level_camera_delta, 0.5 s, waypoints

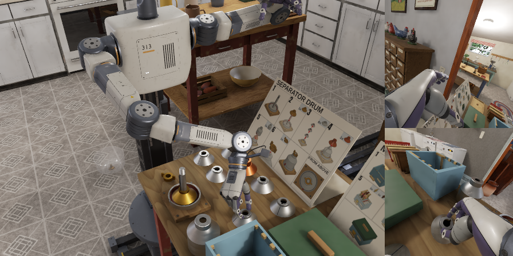R 125 876 759, 31 92 -25, -60 -2 -80, 17, tips 15 25 124, 15 70 125, 7 44 65, -10 41 58, -21 40 53. L 263 357 1124, 3 53 -85, -96 24 11, 96, tips 15 12 123, 21 -106 124, 4 -106 125, -13 -107 122, -28 -104 102. Camera 913, -3 58 82, 100 5 0

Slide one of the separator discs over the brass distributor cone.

R491450504500498500485t500504500i501496500m500501502r500501501l500500501 L500500500
